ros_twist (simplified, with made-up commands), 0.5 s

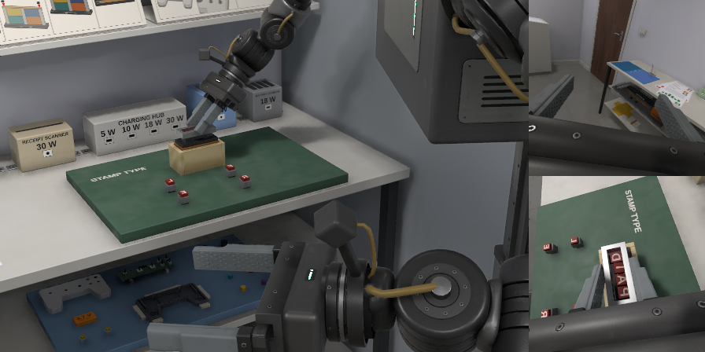R 434 -647 119, 63 33 -70, 47 -89 0, 34. L 390 409 365, 96 -25 -7, -25 -97 1, 110. Camera 344 970 727, -3 -91 -41, -100 4 -2

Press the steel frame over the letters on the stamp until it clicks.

right_twist: {linear: {x: -0.002, y: -0.001, z: -0.001}, angular: {x: 0.00, y: 0.00, z: 0.00}}
right_gripper: {position: 0.024}
left_twist: {linear: {x: 0.000, y: 0.000, z: 0.000}, angular: {x: 0.00, y: 0.00, z: 0.00}}
left_gripper: {position: 0.110}
